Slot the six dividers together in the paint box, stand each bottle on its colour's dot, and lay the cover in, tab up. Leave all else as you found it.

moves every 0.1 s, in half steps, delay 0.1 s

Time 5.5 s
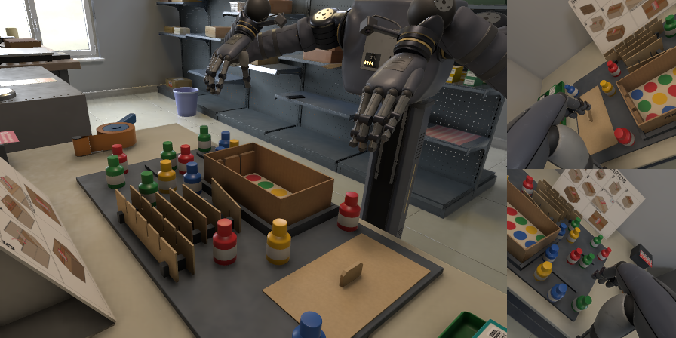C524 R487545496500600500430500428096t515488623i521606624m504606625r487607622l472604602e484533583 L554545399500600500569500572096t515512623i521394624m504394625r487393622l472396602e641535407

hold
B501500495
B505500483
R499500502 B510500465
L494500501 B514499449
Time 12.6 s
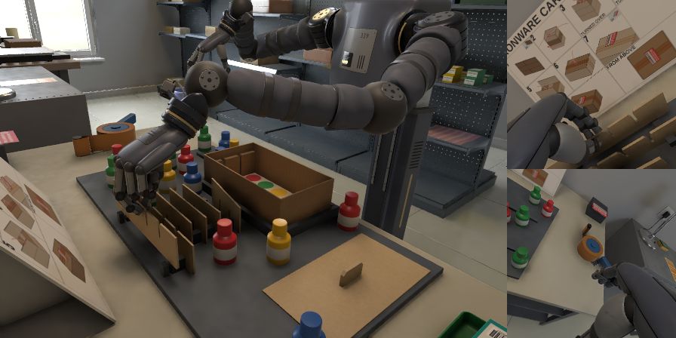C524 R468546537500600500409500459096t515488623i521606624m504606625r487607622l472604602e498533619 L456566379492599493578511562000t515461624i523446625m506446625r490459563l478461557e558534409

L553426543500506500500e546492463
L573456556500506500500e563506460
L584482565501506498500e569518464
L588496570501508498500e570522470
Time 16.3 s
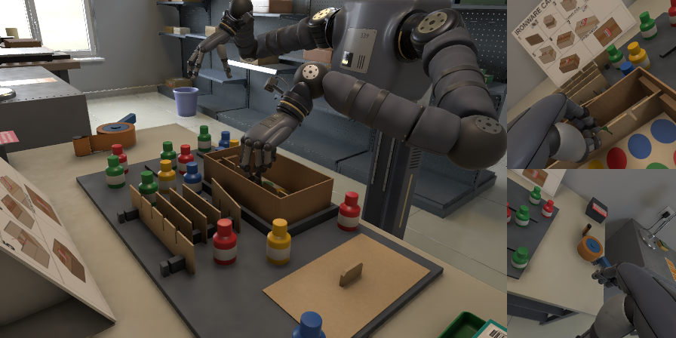C524 R468545537500600500409500459096t515488623i521606624m504606625r487607622l472604602e498533619 L503576417492600496579509560000t515459624i523447625m506447625r490458557l478459552e597548398

Lt502482492r500499499l500500499
hold
Lt502486495i499507497m500507497
Lt501495499i500502499m500502499
L500498500t500501500i500499500m500499500r500501501l500500501
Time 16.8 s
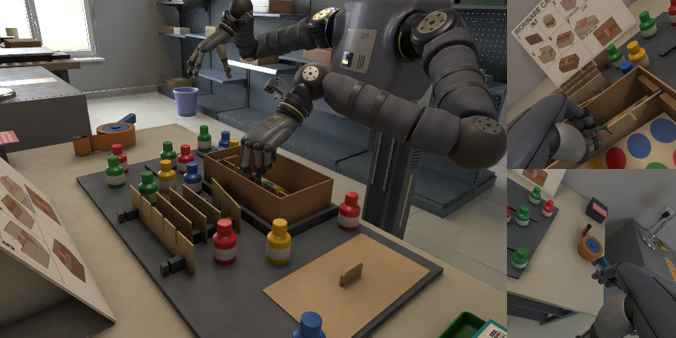C524 R468545537500600500409500459096t515488623i521606624m504606625r487607622l472604602e498533619 L503575417492600496579509560000t515460624i524446625m507447625r490457556l478459551e597548398

L500496500t500502500i499498500m500498500
L500492500t500503500i500497500m500497500
L500478500t500504500i500496500m500496500
L495462497t500505500i500495500m500494500r500501504l500500501
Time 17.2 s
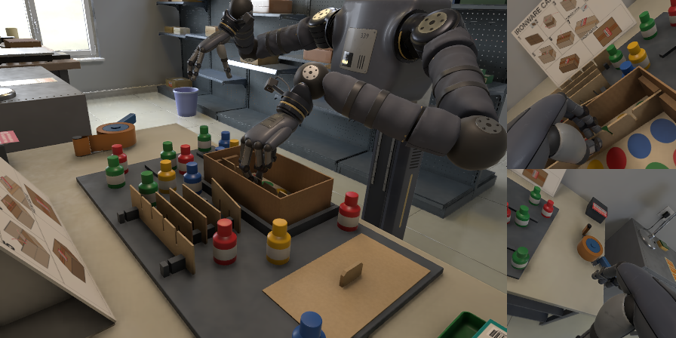C524 R468546537500600500409500459096t515488623i521606624m504606625r487607622l472604602e498533619 L503573417492600496579509560005t515464624i524443625m506443625r490458557l478459552e597547397

L474450478l501503503
L450448460l501501503
L430466443500498500500t500501500r500500502
L420488437r500500502l500500502
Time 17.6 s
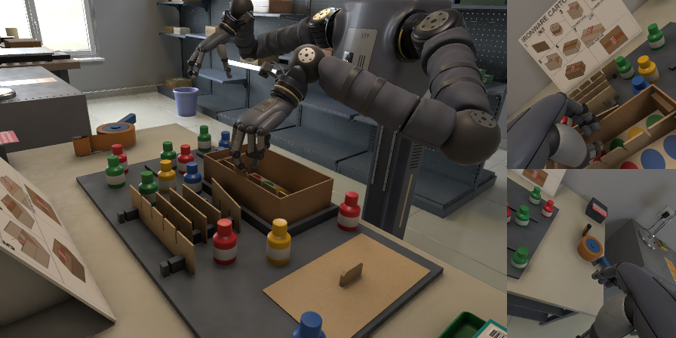C524 R468545537500600500409500459096t515488623i521606624m504606625r487607622l472604602e498533619 L494564409492600496579509561013t515467624i523439625m506439625r490459561l478460555e589544398

L416500435497498501500r500500502e443488513
L417500433r500500502l500500502e442484514
L416500432r500500502e440484518
L417504433496498502500r500500502l500500502e437484523
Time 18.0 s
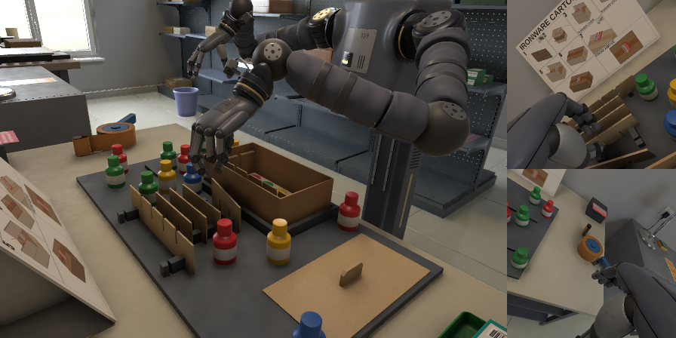C524 R468545537500600500409500459096t515488623i521606624m504606625r487607622l472604602e498533619 L476564395492600495578509561013t515467624i523439625m506439625r490459564l478460557e576541401

L421514435r500500502
L430526443
L455538463l501500501
L479540484
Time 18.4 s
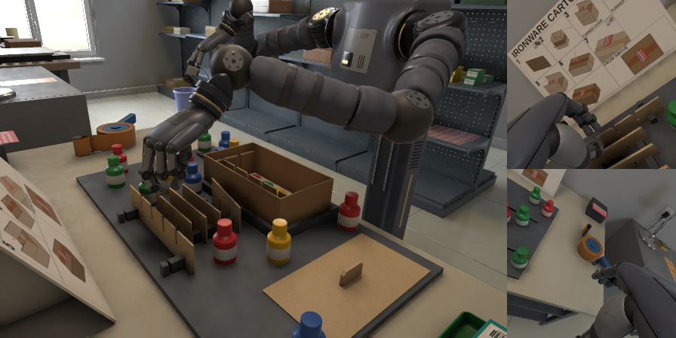C524 R468546537500600500409500459096t515488623i521606624m504606625r487607622l472604602e498533619 L463567384492600494578510562013t515467624i523439625m506439625r490459566l478460559e564538407

L496528495
hold
hold
hold
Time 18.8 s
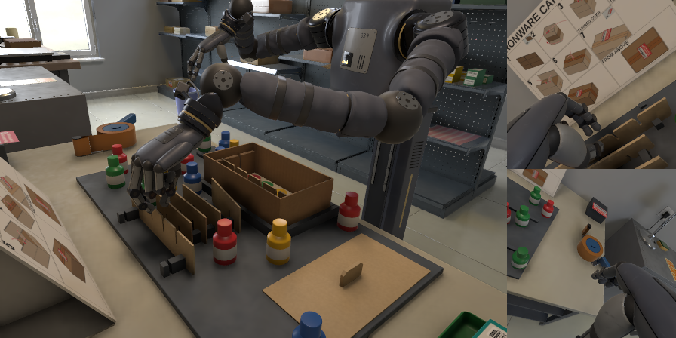C524 R468545537500600500409500459096t515488623i521606624m504606625r487607622l472604602e498533619 L461572383492599494578511562013t515467624i523439625m506439625r490459566l479460559e564540407

L500512500t500495500i500504500m500505500
L501520498
L501524498t500495500i500505500m500505500
L500520500t500496500i500505500m500505500
